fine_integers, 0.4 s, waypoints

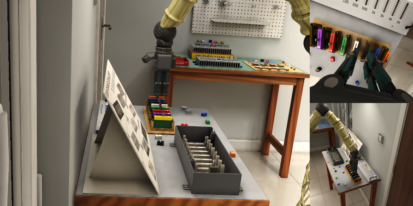R 336 -750 105, 0 1 -100, -79 -61 0, 25. Camera 1751 52 517, -83 -48 -28, -52 85 7
33557,-75030,10543,-28132,13869,56,2454

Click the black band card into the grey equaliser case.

32943,-75785,9565,-28006,14268,-10,2454
